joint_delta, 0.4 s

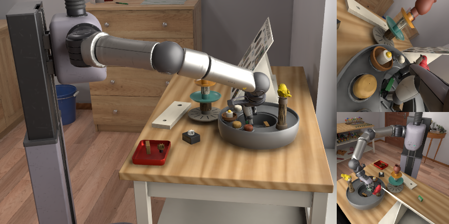R joints 94 43 58 61 -29 -56 -94, 569 -199 40, 7 1 -100, 10 99 2, 19, tips 12 18 105, 12 61 105, 5 38 53, -9 36 47. Torso joints 757. Base. Camera 111 -1516 672, 13 91 -39, 99 -16 -5

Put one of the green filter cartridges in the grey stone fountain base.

R486455494430511447516485t501513497i502486497m500500500r500500500 B500500500
